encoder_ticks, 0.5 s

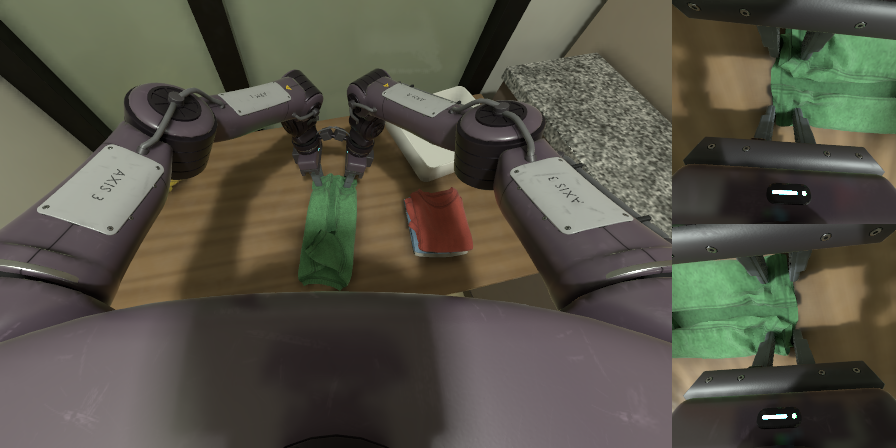R joints 75 0 -106 34 -66 15 41, 579 -34 16, -9 18 -98, 99 -5 -10, 26. L joints 79 0 -121 37 -59 28 43, 584 51 16, -11 -17 -98, -99 5 10, 25. Torso joints 762. Base. Head 0 64. Camera 118 0 672, 43 0 -90, 0 -100 0
2900,2050,847,2438,1293,2217,2511,26,2950,2046,673,2466,1378,2367,2534,25,762,0,0,2048,2049,2777

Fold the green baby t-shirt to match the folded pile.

2888,1961,769,2278,1262,2347,2467,10,2928,1977,596,2350,1352,2489,2514,10,762,0,0,2048,2049,2777
